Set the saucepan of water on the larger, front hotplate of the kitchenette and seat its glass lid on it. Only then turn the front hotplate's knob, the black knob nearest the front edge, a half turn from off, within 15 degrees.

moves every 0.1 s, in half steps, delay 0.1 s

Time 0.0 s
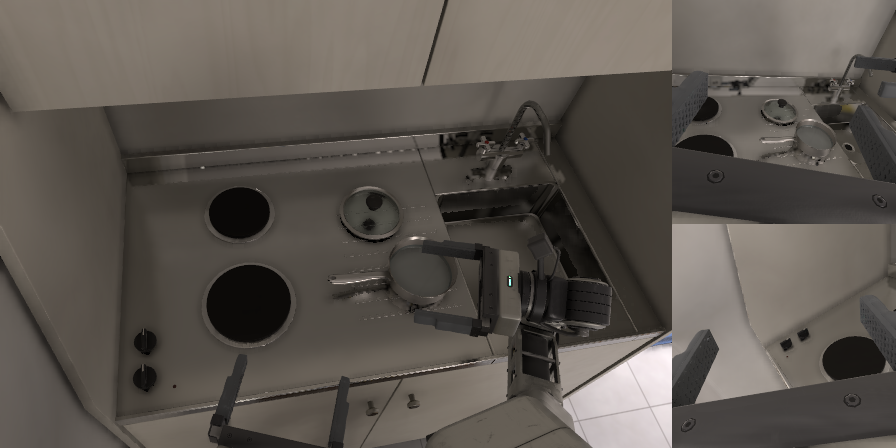C556 R539655339403514520521511597110e606715353 L497647304519509598598500481110e449695218

hold
R498508509496504499500
R497522521491508496495
R495538538484514494500
R494550551479522491500
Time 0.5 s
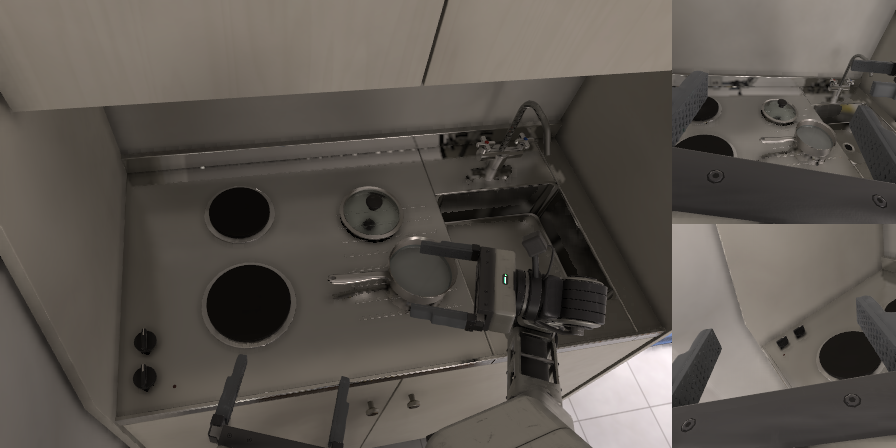C556 R538660344405517524527517595105e606718351 L497647304519509598598500481110e449695218

R493558557475526492500
R493558557475528492494
R493558555475528492500
R494558551475528492500
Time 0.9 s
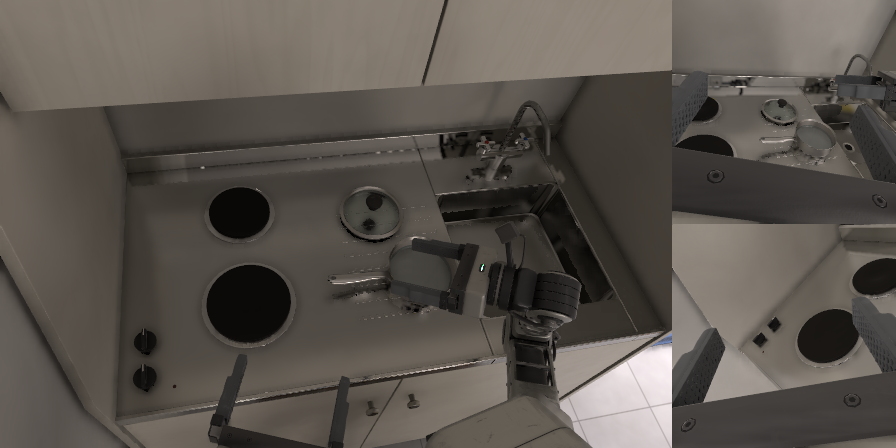C556 R536673356413529539547531583099e607724347 L497647304519510598598500481110e449695218

R495556547477530491500
R494556545477532491495
R496554542478532493500
R497552540480532495497
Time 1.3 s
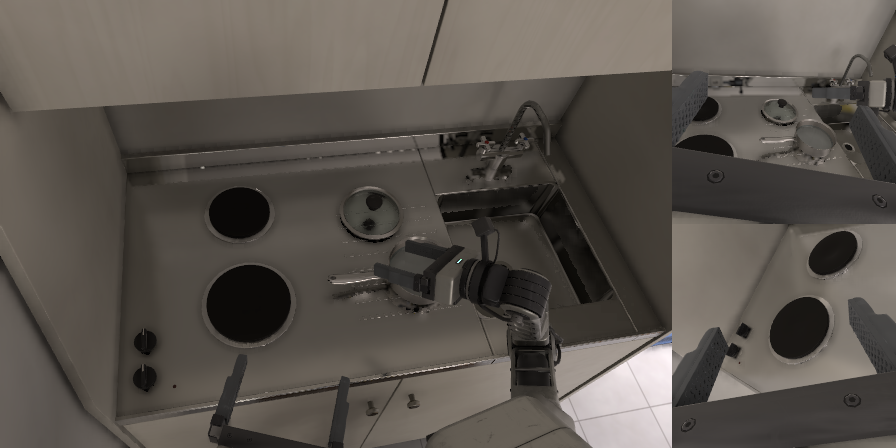C556 R535685366425542551566541563094e610725345 L497647304519509598598500481110e449695218

R496552536480532495500
R498550533480532495497
R499548531482532492500
R499546529482532492497
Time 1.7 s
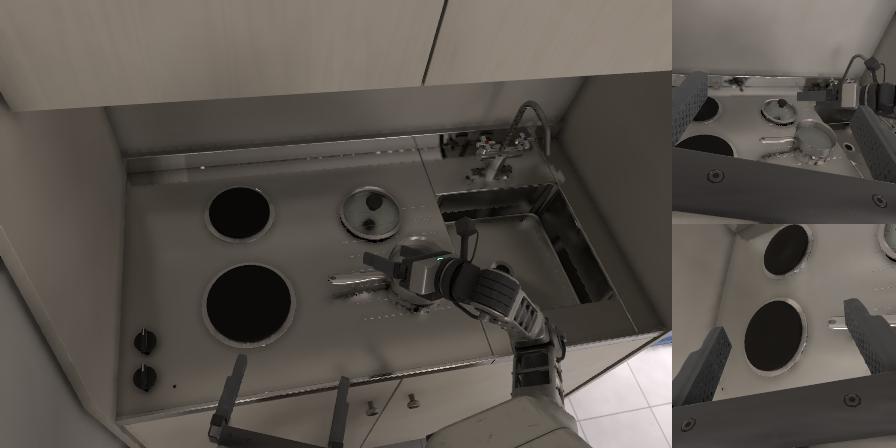C556 R534696374441554560581545539088e612723346 L497647304519510598598500481110e449695218

R498546527484534494500
R500544525485534496500e514456517
R499542523485534496500e526428522
R501542520484534494495e521414526
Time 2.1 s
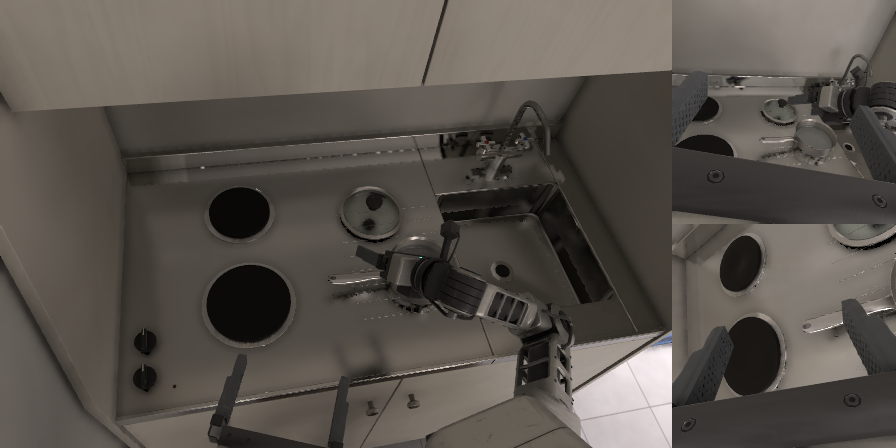C556 R534706380460564566589544511085e615713350 L497647304519510598598500481110e449695218

R500542518484534494500e504416526
R502540518485534496500e485444522
R504540517485536496500e463492519
R503540514484536494495e453520518
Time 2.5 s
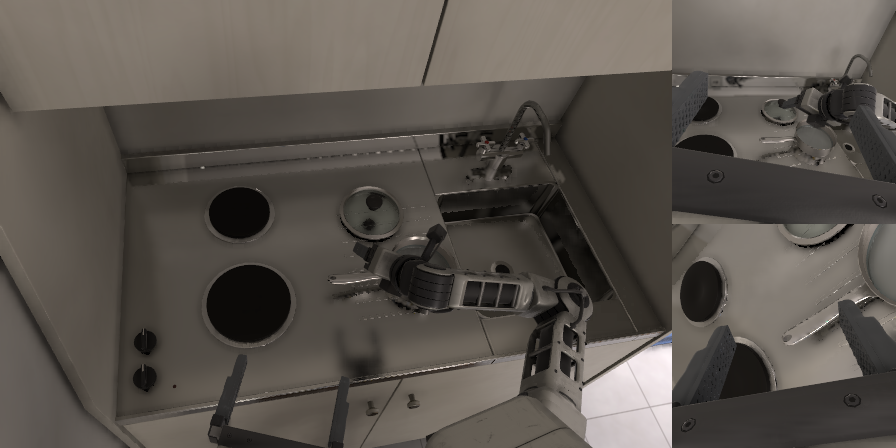C556 R535715384481572566590540482080e612702355 L497648304519509598598500481110e449695218

R501538512484534494500e448518515
R503536512486534493500e456510513
R502534510488534493500e460504512
R502534510488534493495e462500511
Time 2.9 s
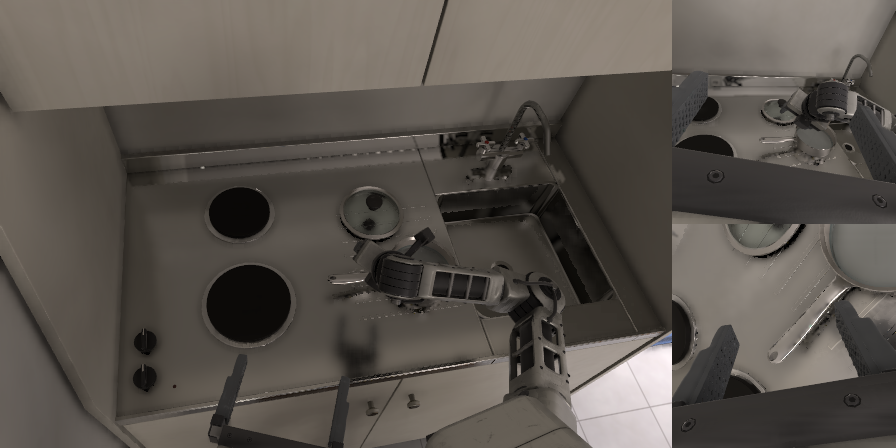C556 R535722387502580560583532455075e602704358 L497647304519510598598500481110e449695218

R504532509486534493500e468486512
R504530509486536493500e472472513
R504528507488536493500e472464513
R504530507488536493495e472468511
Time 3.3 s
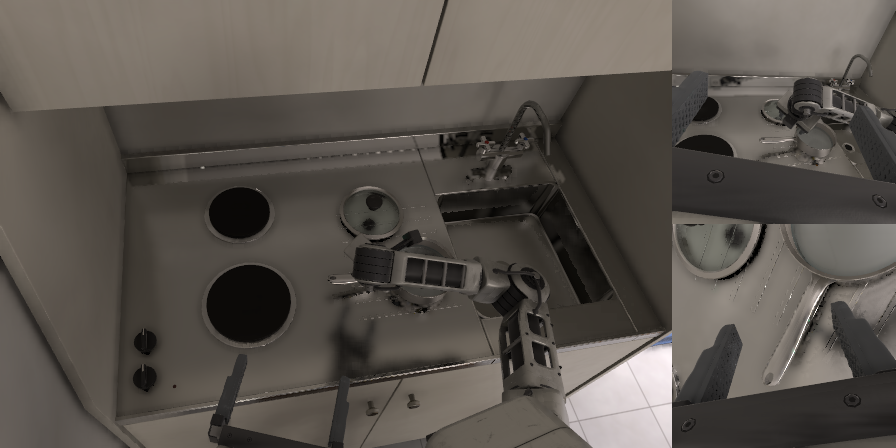C556 R536729389521585549569523431070e595699360 L497647304519509598598500481110e449695218

R506528507488534493500e471472509
R505526505488534493500e471476507
R505526505488534495500e468480506
R505524505486536493496e466482504
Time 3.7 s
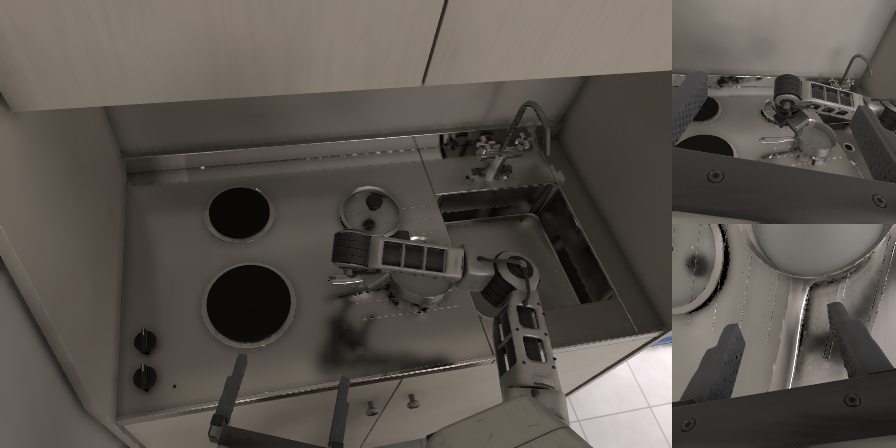C556 R537735390537587533549512414065e588694362 L497647304519509598598500481110e449695218

R505524505486534493500e468484504
R503522505488534493500e467490502
R503518503490528494500e471494501
R502512501493522496500e480492501
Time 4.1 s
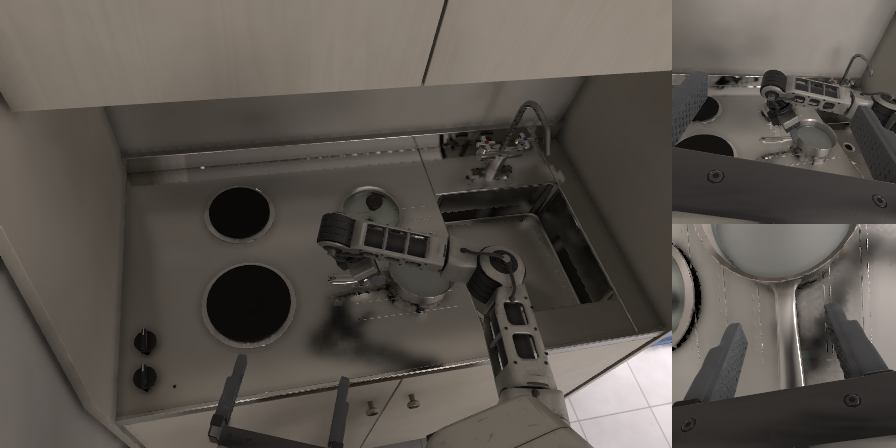C556 R538740391548587515526502404061e581691362 L497647304519509598598500481110e449695218

R502506501498512499500
R500502502500504500500
R500500500
hold
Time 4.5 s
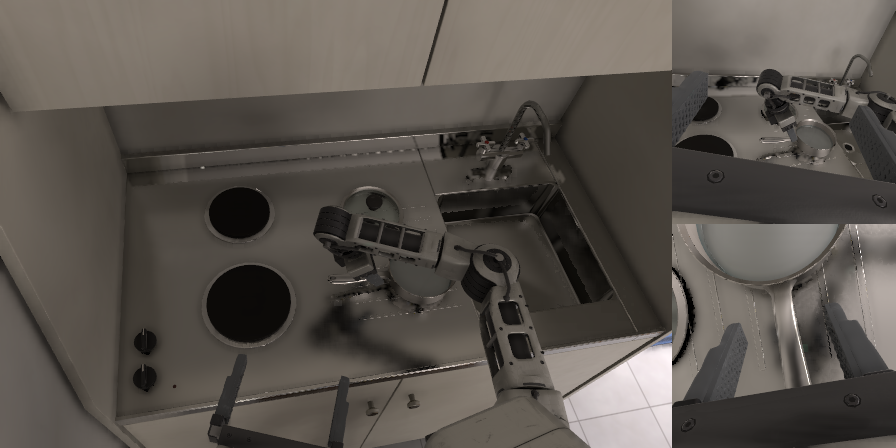C556 R539741391549587511521500402061e580691363 L497647304519509598598500481110e449695218

R500500500500500500494
R504512501
R509530504500500500493e504496501
R518548506
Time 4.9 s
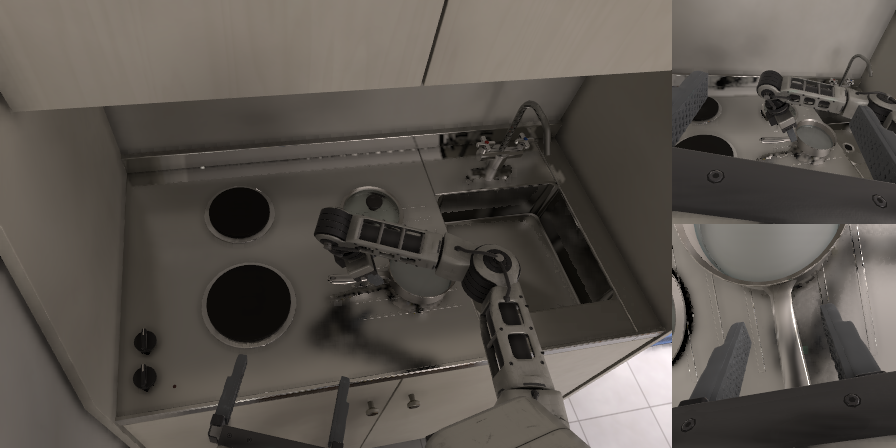C556 R539744392549587511521500402048e581691363 L497648304519509598598500481110e449696218

R522558507500502500497
R522556507
R520542505
R513524503
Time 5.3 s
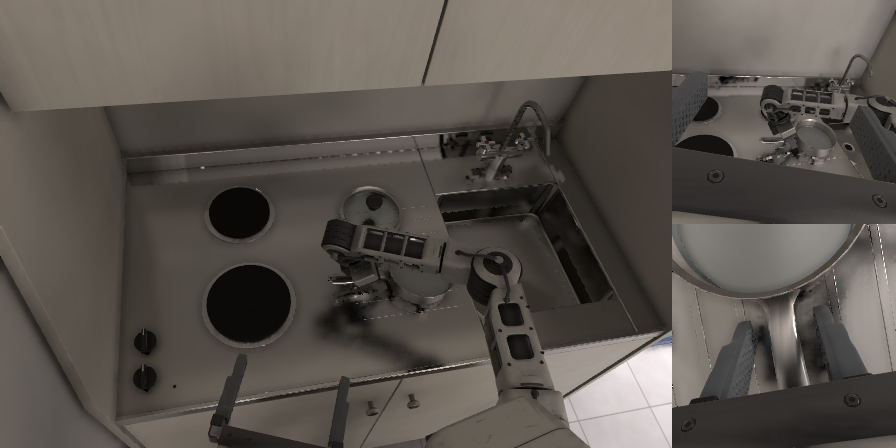C556 R544755393549587510520500402045e583694362 L497647304519510598598500481110e449695218

hold
hold
R500500500500500500460
R500500500500500500460
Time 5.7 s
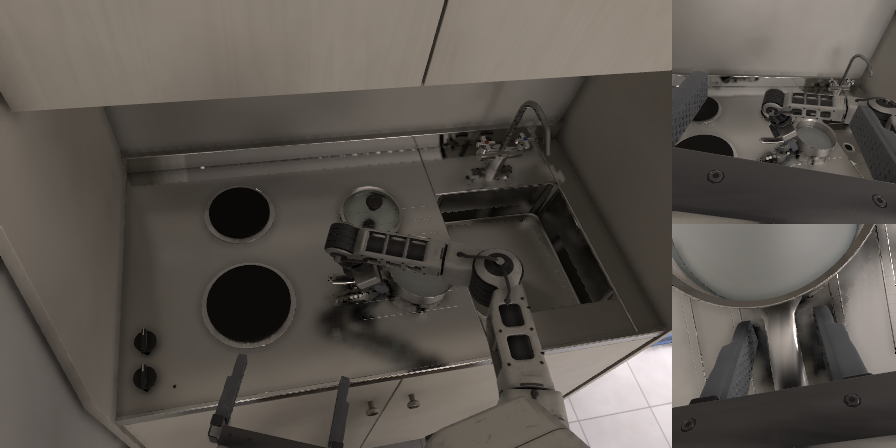C556 R545756393549587510520500402037e584694362 L497647304519509598598500481110e449695218

R500500500500500500463
hold
hold
R500496500501500494500
